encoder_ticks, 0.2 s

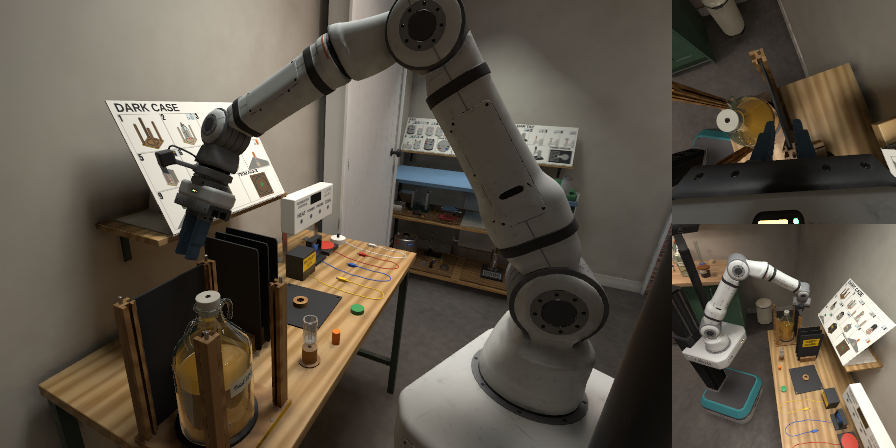R joints -29 28 93 30 56 -88, 526 367 319, -9 42 -90, 98 19 -1, 23. Torso joints 508. Base. Camera -82 525 586, 73 -60 -34, -62 -78 4
1714,2361,3103,2389,2681,1046,23,508,0,0,2048

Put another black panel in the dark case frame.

1727,2327,3141,2355,2618,1197,23,508,0,0,2048
